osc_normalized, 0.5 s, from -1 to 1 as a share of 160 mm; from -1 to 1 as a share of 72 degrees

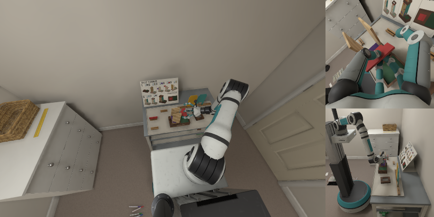R 551 -125 181, 37 80 -47, 0 -51 -86, 6, tips 0 -7 145, 64 -21 147, 7 10 147, -8 10 146, -63 -21 147. Base. Camera 15 173 1050, 57 -9 -82, -15 -99 0

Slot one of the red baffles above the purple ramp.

[-0.005, 0.122, -0.058, -0.088, 0.021, 0.007, 1.00, 0.000, 0.000, 0.000, 0.000, 0.000, 0.000, 0.000, 0.000, 0.000, 0.000, 0.000, 0.000, 0.000, 0.000, 0.000, 0.000, 0.000, 0.000]
